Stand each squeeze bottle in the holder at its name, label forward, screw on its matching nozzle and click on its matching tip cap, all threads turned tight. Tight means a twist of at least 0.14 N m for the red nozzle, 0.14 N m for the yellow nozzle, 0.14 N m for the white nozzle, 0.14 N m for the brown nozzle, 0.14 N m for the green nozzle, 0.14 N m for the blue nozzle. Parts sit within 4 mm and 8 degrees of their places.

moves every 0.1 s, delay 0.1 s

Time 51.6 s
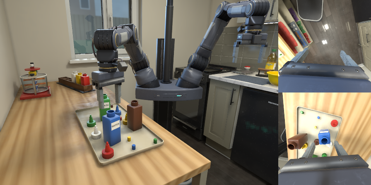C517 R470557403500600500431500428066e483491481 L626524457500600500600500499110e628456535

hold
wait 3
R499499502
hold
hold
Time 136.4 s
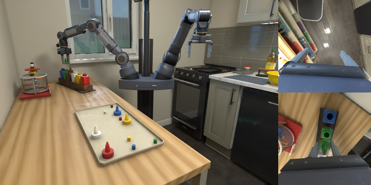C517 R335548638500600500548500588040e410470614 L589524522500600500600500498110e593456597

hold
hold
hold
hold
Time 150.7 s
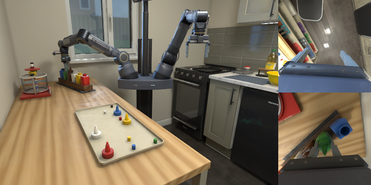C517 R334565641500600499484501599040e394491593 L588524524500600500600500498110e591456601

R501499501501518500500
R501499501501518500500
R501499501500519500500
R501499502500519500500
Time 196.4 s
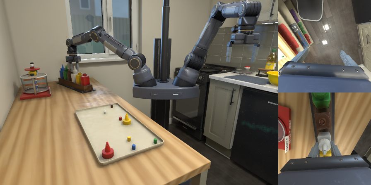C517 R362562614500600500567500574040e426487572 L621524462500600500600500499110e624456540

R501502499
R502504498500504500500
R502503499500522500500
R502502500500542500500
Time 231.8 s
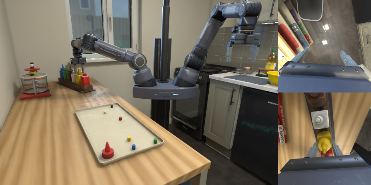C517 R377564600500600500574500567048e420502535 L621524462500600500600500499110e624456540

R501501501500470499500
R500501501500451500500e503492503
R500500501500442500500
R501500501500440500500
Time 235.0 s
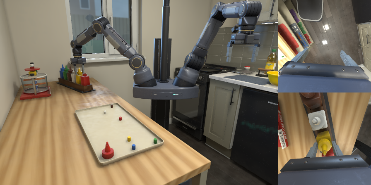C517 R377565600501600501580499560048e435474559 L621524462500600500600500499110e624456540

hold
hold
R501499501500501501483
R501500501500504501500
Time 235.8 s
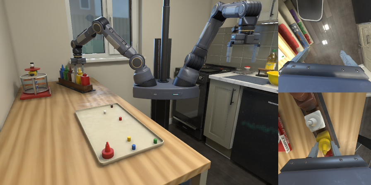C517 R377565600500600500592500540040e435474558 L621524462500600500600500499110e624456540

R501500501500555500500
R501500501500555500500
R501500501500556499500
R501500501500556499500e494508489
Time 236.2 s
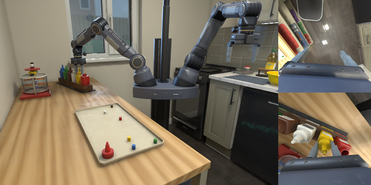C517 R377565600499600500596500473040e434476555 L621524462500600500600500499110e624456540

R501500501500556500500
R501500501501557500500
R501500501500556500500
R501500501500556499500
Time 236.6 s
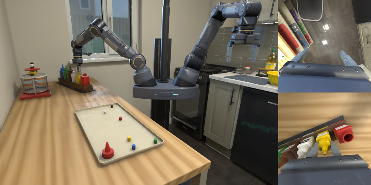C517 R377565600500600500540500408040e431479551 L621524462500600500600500499110e624456540

R502500501500555499500e494509489
R502500500500557500500
R501499500500555500500
R501499500500556500500
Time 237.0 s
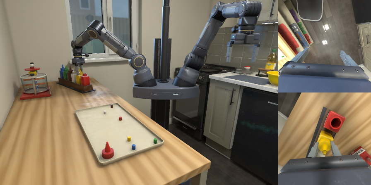C517 R377565600500600500473500404040e429482547 L621524462500600500600500499110e624456540

R501500500500555500500e493511491
R501500500499556500500
R501500500499556500500
R501500501499556500500
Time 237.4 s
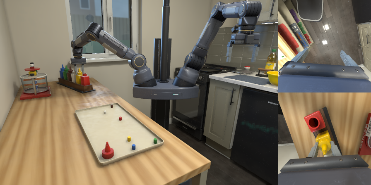C517 R377565600500600500408500461040e427485543 L621524462500600500600500499110e624456540

R502499501500555500500e494513491
R502499501500556500500
R501500500500556500500
R501500500499555500500
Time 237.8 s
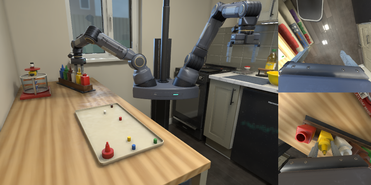C517 R377565600500600500407499537040e425490540 L621524462500600500600500499110e624456540

R501500500499556500500e494513493
R501500500500555500500
R501499500500554500500
R501499500500554500500e495512495
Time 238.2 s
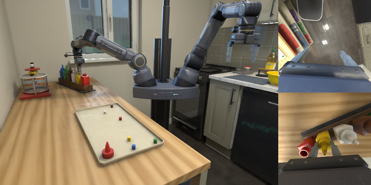C517 R377565600500600500451500587040e422495537 L621524462500600500600500499110e624456540

R501500501499541500500
R501500501499529500500
R501499501500522500500
R501499501500520500500
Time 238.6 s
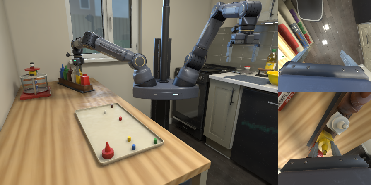C517 R377565600500600500514500599040e421499536 L621524462500600500600500499110e624456540

R501499500500520500500
R501499501500520500500
R501499501500520500500e498507498
R501499501500520500500
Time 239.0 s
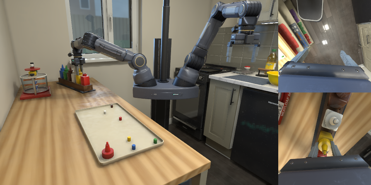C517 R377565600500600500541500591040e421500535 L621524462500600500600500499110e624456540

R501499501500519500500
R501499501500520500500
R501499501500521500500
R501499501500519500500
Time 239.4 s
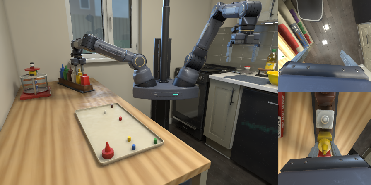C517 R377565600500600500564500577040e420502535 L621524462500600500600500499110e624456540

R501499501500512500500
R501499501500506500500
hold
hold
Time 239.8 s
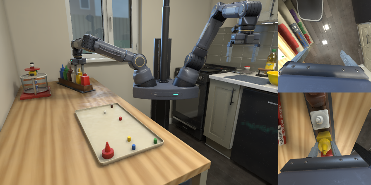C517 R377565600500600500575500567040e420503535 L621524462500600500600500499110e624456540

R501499501500500500514
hold
hold
hold
hold
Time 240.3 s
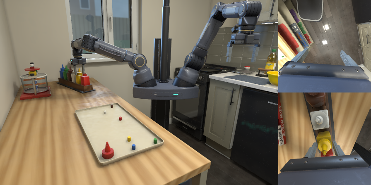C517 R377565600500600500575500567054e420503535 L621524462500600500600500499110e624456540

hold
R501493500500496501500
R501484501500491501500e502493501
R501470501500488500500e504488503
R501461500500488500500e506483505
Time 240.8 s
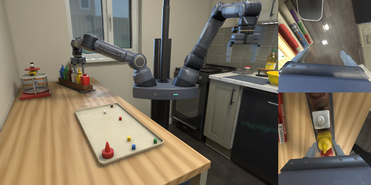C517 R377564600500600500572500569054e420501535 L621524462500600500600500499110e624456540

R501463494500488500500
R500474486500487500500
R499486473500486500500
R498494461500482500500
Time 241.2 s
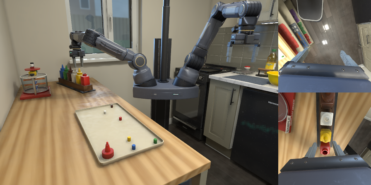C517 R377550598500600500559500581054e424494535 L621524462500600500600500499110e624456540

R499500448500468500500e520489469
R500503441499454500500e525487468
R501505436500445500500e529485469
R503506436500442500500e530484473
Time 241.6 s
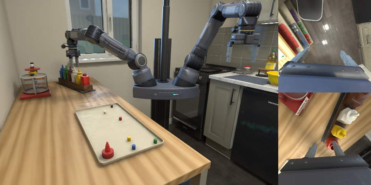C517 R375548578500600500517500598054e431489523 L621524462500600500600500499110e624456540

R505507437500442499500e529485477
R506508437499441499500e528486481
R508508440499442500500e528486485
R510508442499443500500e527487488
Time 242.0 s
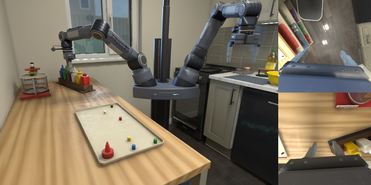C517 R376551554500600501448500585054e444483513 L621524462500600500600500499110e624456540

R513507441500442500500
R514508441500442500500
R515508442500443500500
R515508443499443500500e517493495
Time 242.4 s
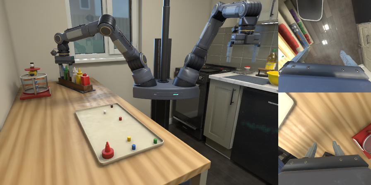C517 R380555526500600500400500509054e454478508 L621524462500600500600500499110e624456540

R516507443499442500500e514496494
R517508443500443500500
R517507448500448500500
R517507452500453500500
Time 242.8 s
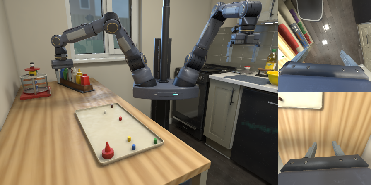C517 R386559502500600500425500434054e461476506 L621524462500600500600500499110e624456540

R521506454499462500500
R526507451499471500500
R533508447500482500500
R537509443500490500500e521512478
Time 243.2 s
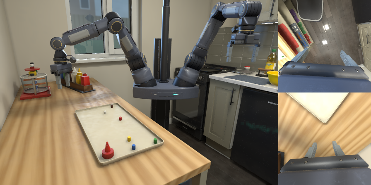C517 R394562482500600500472500404054e464476504 L621524462500600500600500499110e624456540

R540509442e523515476
R540509445e522515478
R542509446e521516479
R544509447e522517480
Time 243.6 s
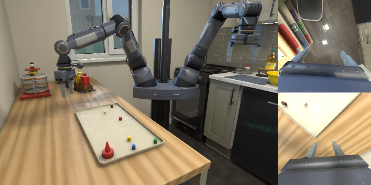C517 R407565461500600500481500402054e473481495 L621524462500600500600500499110e624456540

R546509449e522519481
R548509450e522520482
R549508452e520521483
R550508453e519523483
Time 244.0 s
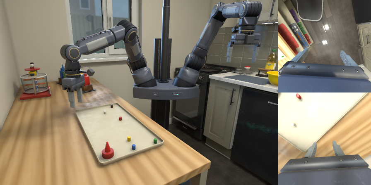C517 R427570436500600501481500402054e482488487 L621524462500600500600500499110e624456540

R549508456
R546508459
R537508466
R527509475
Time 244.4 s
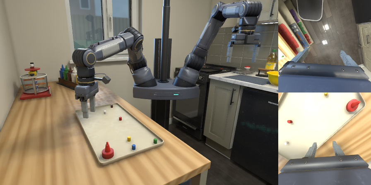C517 R447573416500600500481500402054e489498480 L622524462500600500600500499110e624456540

R516509485
R508509493
R502505499
hold
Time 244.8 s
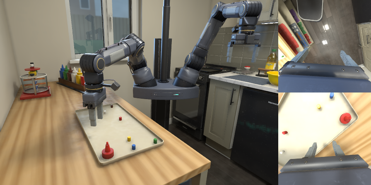C517 R455577409500600500481500402054e490504477 L621524462500600500600500499110e624456540

hold
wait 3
R499499502
hold
hold
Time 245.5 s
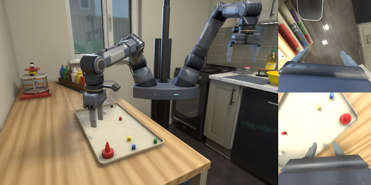C517 R455578409500600500481500402054e490505477 L622524462500600500600500499110e624456540

hold
B504502500
B514508500
R500500500 B528516500
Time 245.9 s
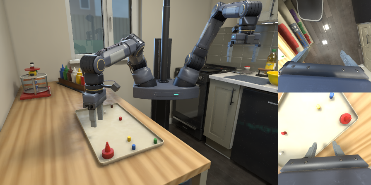C517 R455578409500600500481500402054e490504477 L622524462500600500600500499110e624456540

B541523500
B547525500
B545524500
B538521499
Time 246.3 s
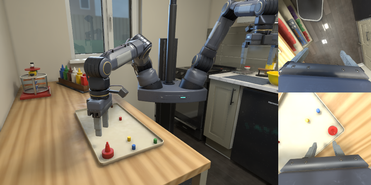C517 R464578391500600500481500402054e498505462 L631525444500600501600500499110e632456525

B525514499
B511506500
hold
hold
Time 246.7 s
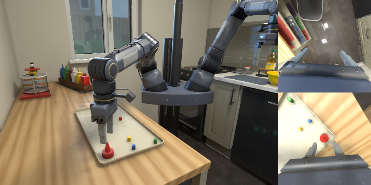C517 R469578382500600500481500402054e504504451 L636524435500600501600500499110e638456514

hold
hold
hold
hold
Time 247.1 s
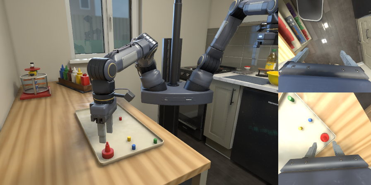C517 R468578383500600500481500402054e504505451 L635524436500600500600500499110e638456514

hold
R500504501500500500494
R501511501
R501523501
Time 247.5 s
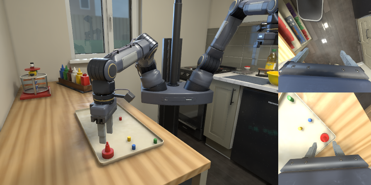C517 R468579383500600500481500402053e504505451 L635524436500600500600500499110e638456514

R500530501
R500531502
R500527502
R501519501
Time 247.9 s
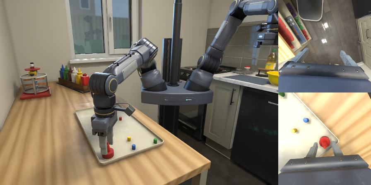C517 R469591383500600500481500402048e504510449 L635524436500600500600500499110e638456514

R500511501
R500504501
hold
hold
